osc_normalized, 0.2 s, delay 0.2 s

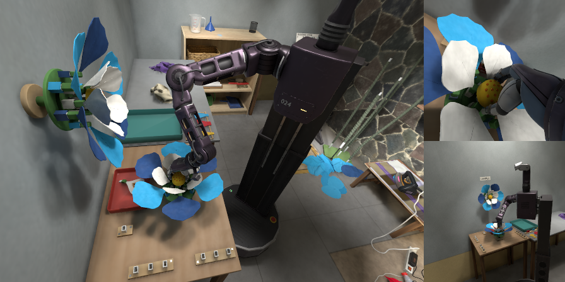R 424 -259 138, 0 0 -100, 39 -92 0, 47, tips 4 9 104, 21 69 105, 6 69 105, -9 36 47, -19 36 42. Base. Camera 742 70 809, -61 -37 -70, -60 80 10

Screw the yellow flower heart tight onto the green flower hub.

[-0.003, 0.000, 0.001, 0.000, 0.000, 0.000, 0.18, 0.032, 0.076, -0.012, -0.001, -0.039, -0.002, 0.000, -0.032, -0.007, 0.000, 0.000, 0.000, 0.004, -0.007, 0.007, 0.000, 0.000, 0.000]
